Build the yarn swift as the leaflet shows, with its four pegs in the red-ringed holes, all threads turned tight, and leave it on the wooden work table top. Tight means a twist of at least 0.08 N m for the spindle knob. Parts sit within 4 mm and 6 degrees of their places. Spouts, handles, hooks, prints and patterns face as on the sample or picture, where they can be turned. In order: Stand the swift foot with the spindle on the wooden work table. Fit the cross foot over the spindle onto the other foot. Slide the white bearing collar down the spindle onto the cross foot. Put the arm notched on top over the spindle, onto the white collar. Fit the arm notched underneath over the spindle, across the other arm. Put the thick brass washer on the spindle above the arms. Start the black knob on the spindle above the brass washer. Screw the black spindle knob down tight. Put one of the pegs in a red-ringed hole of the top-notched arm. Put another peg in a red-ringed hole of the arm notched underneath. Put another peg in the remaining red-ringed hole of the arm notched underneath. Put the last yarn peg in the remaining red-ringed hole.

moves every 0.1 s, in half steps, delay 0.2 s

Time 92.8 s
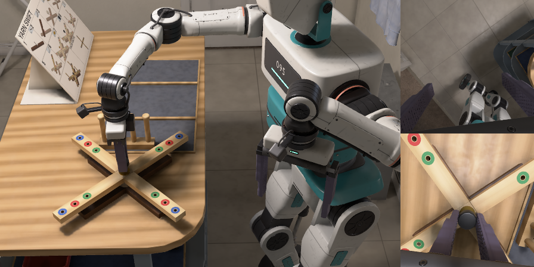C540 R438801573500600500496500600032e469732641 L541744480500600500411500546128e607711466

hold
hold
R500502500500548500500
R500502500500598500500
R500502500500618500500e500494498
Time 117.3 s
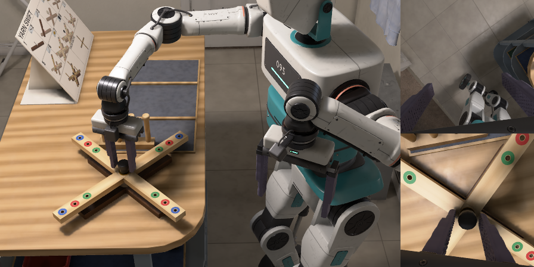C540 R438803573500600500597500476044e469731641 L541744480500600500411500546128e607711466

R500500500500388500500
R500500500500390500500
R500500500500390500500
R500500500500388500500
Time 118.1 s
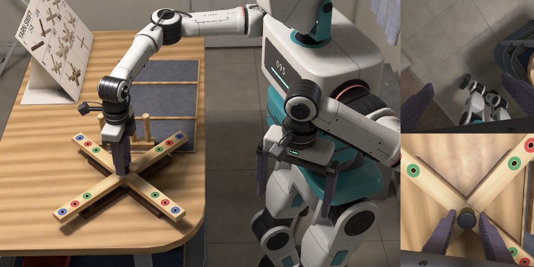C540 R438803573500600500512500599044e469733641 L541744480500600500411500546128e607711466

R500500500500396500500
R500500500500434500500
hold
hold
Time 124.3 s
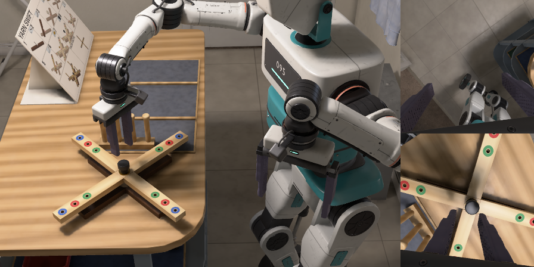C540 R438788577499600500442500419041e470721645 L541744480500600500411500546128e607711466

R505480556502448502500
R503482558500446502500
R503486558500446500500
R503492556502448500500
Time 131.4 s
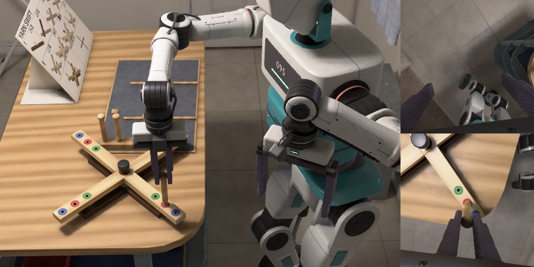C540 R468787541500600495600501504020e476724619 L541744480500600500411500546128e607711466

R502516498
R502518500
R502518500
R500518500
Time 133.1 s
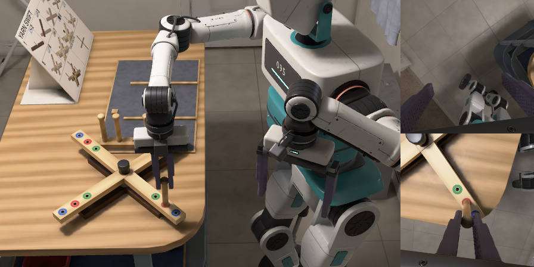C540 R469790541500600494600500504020e476725619 L541744480500600500411500546128e607711466

R492492506
hold
hold
hold
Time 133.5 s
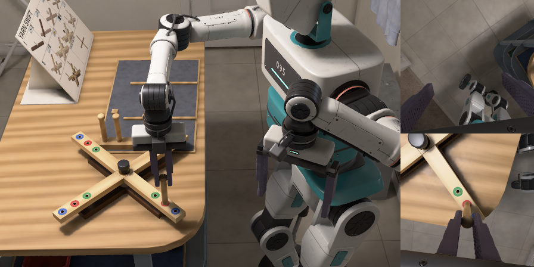C540 R468789542501600495600499504020e475725620 L541744480500600500411500546128e607711466

R498500500500500502512
hold
hold
hold
hold
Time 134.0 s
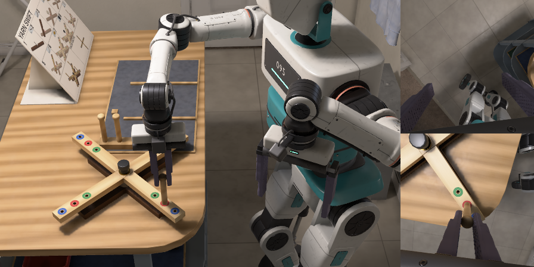C540 R468789542500600495600500504020e475725620 L541744480500600500411500546128e607711466

hold
R502492500
R502478500
R500456502
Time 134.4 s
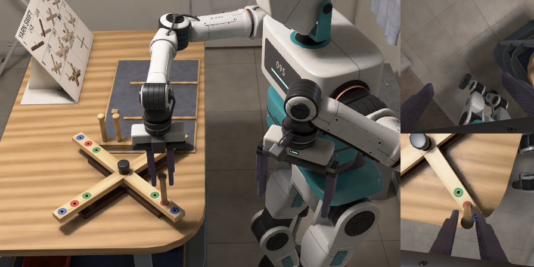C540 R467789542500600495600500504032e475725620 L541744480500600500411500546128e607711466

R498434506502498500500
R489432521506492500500
R480452541510482499500
R466476570516472501500
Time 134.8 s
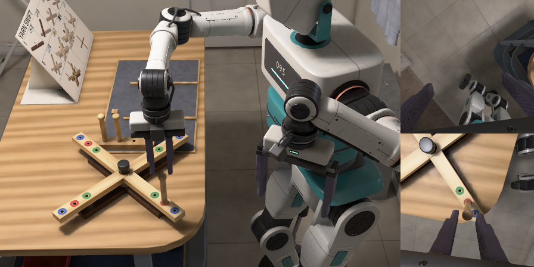C540 R467778543500600496600500506032e476720620 L541744480500600500411500546128e607711466

R451496597522462505500
R442510613525456509500
R437514620527452511500
R435514620527452513500e490480567
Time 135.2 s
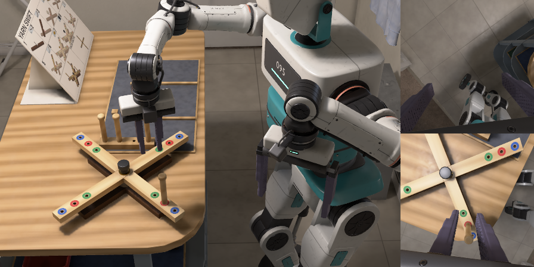C540 R458774560497600509596501529032e475716626 L541744480500600500411500546128e607711466

R435514618527452513500e496472574
R435514618525452515500
R432514616523452519500
R436516610519454519500
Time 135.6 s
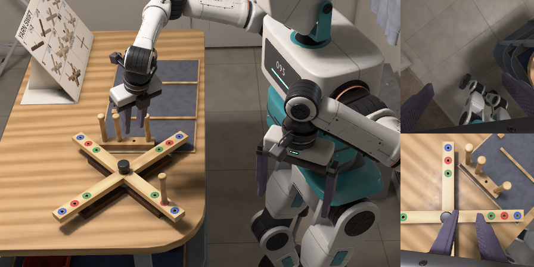C540 R444777587481595524579500562032e472713642 L541744480500600500411500546128e607711466

R443524597515458519500
R454530577513468515500
R469528550509478512500
R482522527504488506500
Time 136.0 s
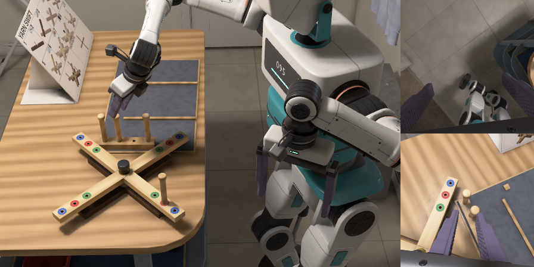C540 R431781610459588526554500584032e473714663 L541744480500600500411500546128e607711466

R491512515502494504500
R496504506
hold
R500500500
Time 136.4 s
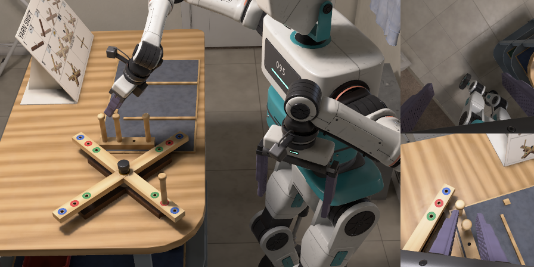C540 R427785615453585524546500589032e474716671 L541744480500600500411500546128e607711466

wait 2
R500510500
R502520500
R502532500
R500538500
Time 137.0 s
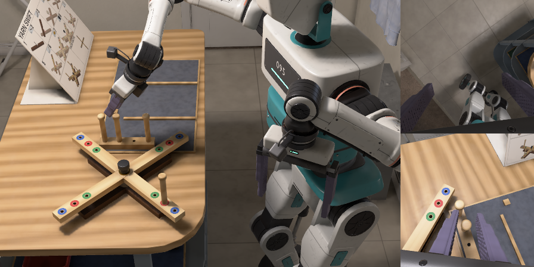C540 R427786615453585525546500589032e474717671 L541744480500600500411500546128e607711466

R500536500
R500524500
R502512500
R500504500
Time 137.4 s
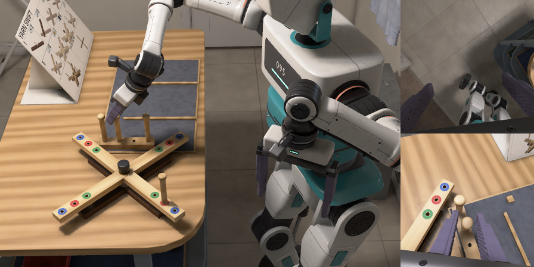C540 R427793615453585525546500589032e473720671 L541744480500600500411500546128e607711466

hold
hold
R500498500500500500468
hold
hold
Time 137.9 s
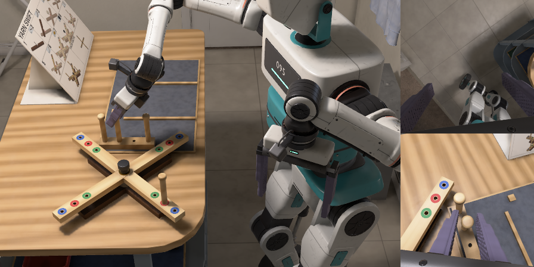C540 R427795615453585525546500589032e472721671 L541744480500600500411500546128e607711466

hold
hold
hold
hold
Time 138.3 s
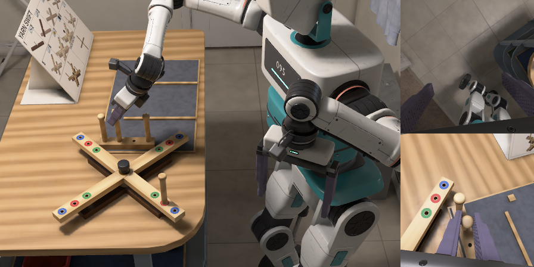C540 R427795615453585525546500589021e473721671 L541744480500600500411500546128e607711466

hold
R500488500
R500474498
R500452492500498500500e506472498
R501438484500496500500
R502442460500490500500
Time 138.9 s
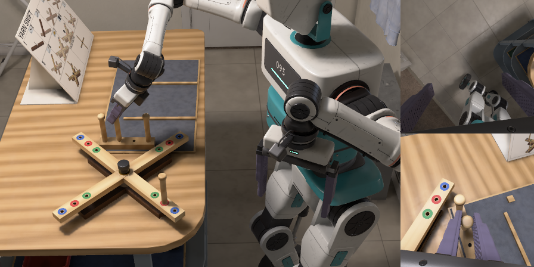C540 R427792615453585524546500589020e473719671 L541744480500600500411500546128e607711466

R500458432500482500500
R495474404500472500500
R489486384500466500500
R483494377500464500500
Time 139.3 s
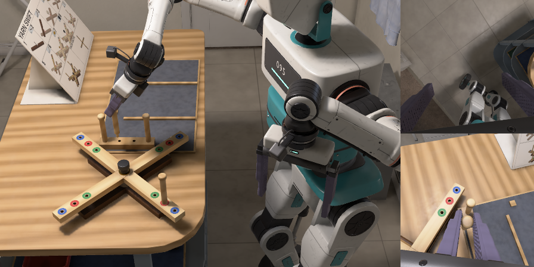C540 R427781607451585521539500592020e473713666 L541744480500600500411500546128e607711466

R477498375500462500500
R467500378498462500500
R459502380498462502500
R449500385498462502500
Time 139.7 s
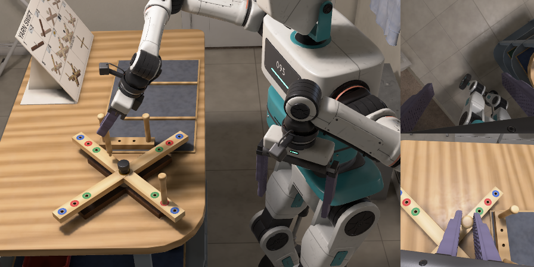C540 R424778580448585508513499599020e472714649 L541744480500600500411500546128e607711466

R444500391498464502500
R445506407498468502500
R452512425498474502500
R463514450498482502500
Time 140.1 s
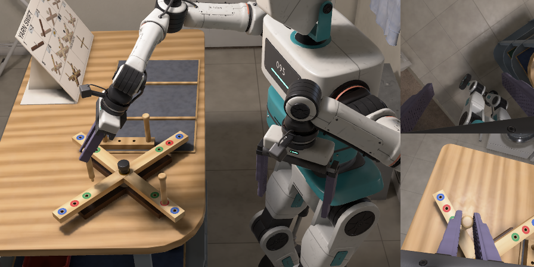C540 R414779555448585493486499599020e473719631 L541744480500600500411500546128e607711466

R476512469498488502500
R485506485
R492504492500498502500
hold
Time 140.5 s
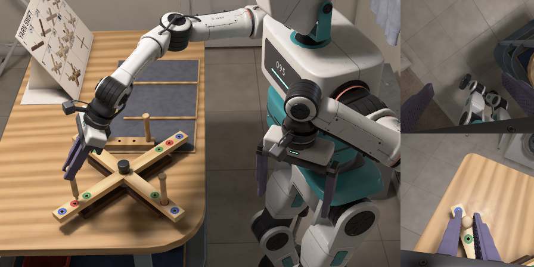C540 R406781543450585485471500596020e476724619 L541744480500600500411500546128e607711466

hold
hold
hold
hold
R500502500
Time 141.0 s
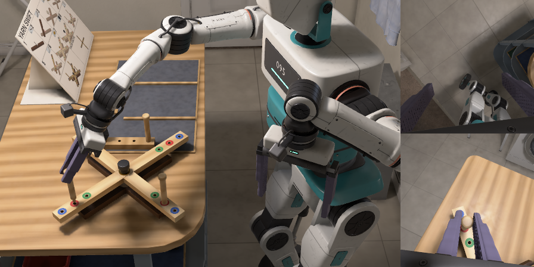C540 R405782542449585485470500596020e477725618 L541744480500600500411500546128e607711466

R500506502
R498510502
R498510500
R500510500
R500510498
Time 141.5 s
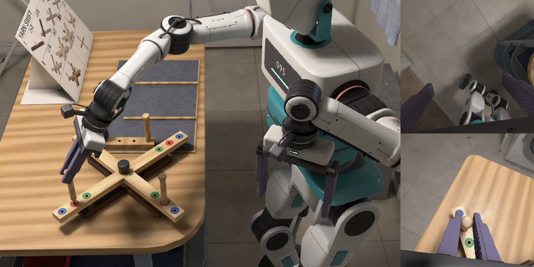C540 R405783542449585485471500596020e476725618 L541744480500600500411500546128e607711466

R498510498
R498512498
R496512498
R496510498
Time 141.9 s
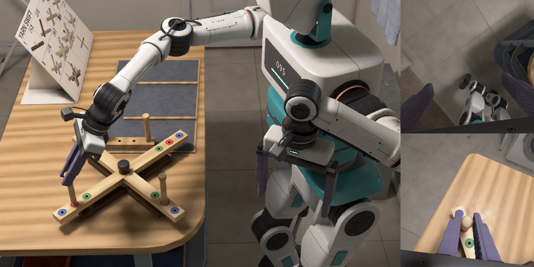C540 R405785542449585485471500596020e476727617 L541744480500600500411500546128e607711466

R498512498
R498514498
R498516498
R500518498
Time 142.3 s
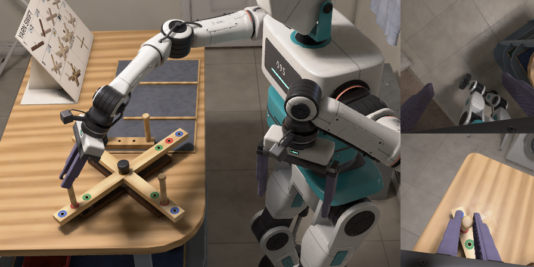C540 R404787542449585485471500596020e477728617 L541744480500600500411500546128e607711466

R500520498
R500520498
R500522500
R500522500
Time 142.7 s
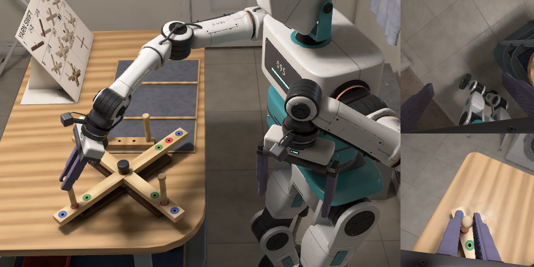C540 R404789541449584485471499596020e477729616 L541744480500600500411500546128e607711466

R500522500
R502524500
R502528500
R498502500500500498500
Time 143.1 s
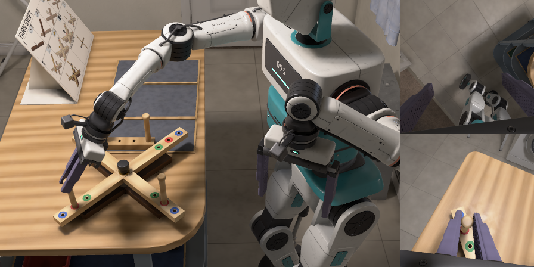C540 R403790541448584484471500596020e477730616 L541744480500600500411500546128e607711466

R500502502
hold
hold
hold
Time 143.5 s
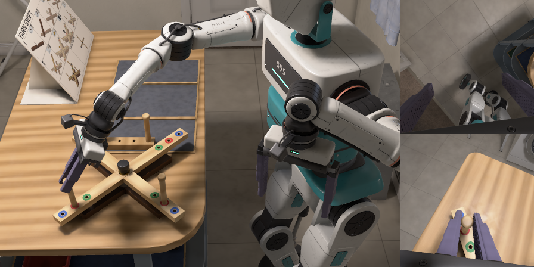C540 R403790541448584484470500596020e477730616 L541744480500600500411500546128e607711466

hold
R506502504502498496500
R508498506
R508496508
R506494508
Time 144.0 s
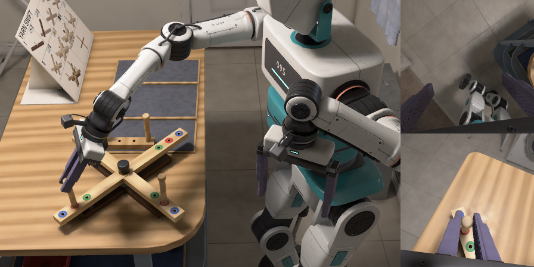C540 R404789541449584484470500595020e476729617 L541744480500600500411500546128e607711466

hold
R502498502
hold
hold
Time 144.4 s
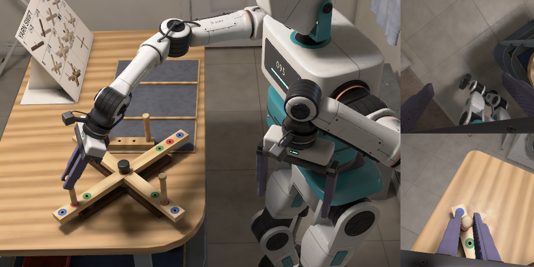C540 R405788542450585484470500595020e476728619 L541744480500600500411500546128e607711466

R500500500500502500511
hold
hold
hold
R500498500
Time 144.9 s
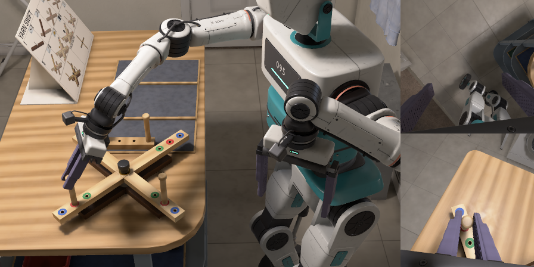C540 R405788543449585484470500596020e476728619 L541744480500600500411500546128e607711466

R500486500
R500472500
R500448502
R504432506
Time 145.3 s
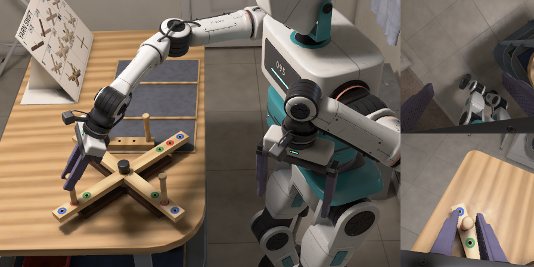C540 R405787543449585484470500596031e476727619 L541744480500600500411500546128e607711466

R513436519502504496500
R524454537504508492500
R538478562503512488500
R551498585503518484500
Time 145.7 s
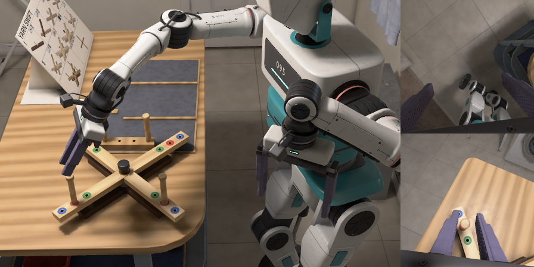C540 R406775544450585485472500596031e476721620 L541744480500600500411500546128e607711466

R562512601503522480500
R568518606503522478500
R570520606503522478500
R570520608503522478500
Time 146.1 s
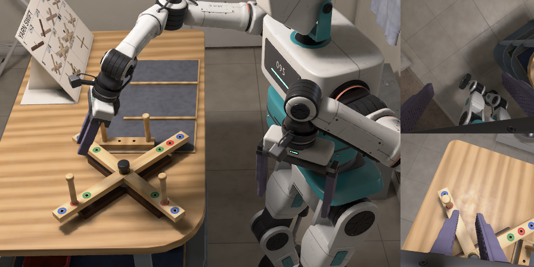C540 R417773561458591493484501599031e472716636 L541744480500600500411500546128e607711466

R570520608503524476500
R570520606503524476500
R570522604501522476500
R568524602499522478500
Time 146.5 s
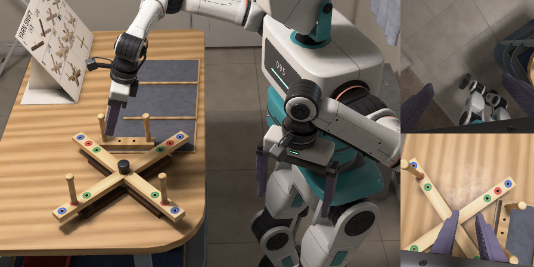C540 R432777585472596499500501600031e471716657 L541744480500600500411500546128e607711466

R559528587499520480500
R548532567499516484500e520516563
R531528544499510488500e514510539
R520520527500506492500
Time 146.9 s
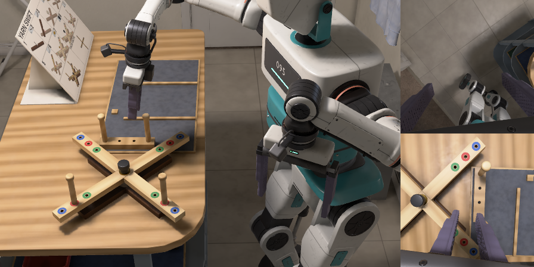C540 R446781606487599501516501599031e475719677 L541744480500600500411500546128e607711466

R511512515
R504508508
hold
hold
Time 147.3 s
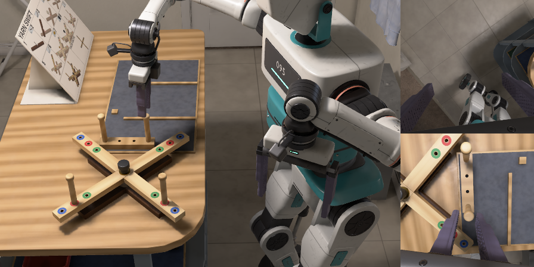C540 R451786613492600501521500598031e477721684 L541744480500600500411500546128e607711466

hold
R500508502
R502520502
R502532502
R500538500
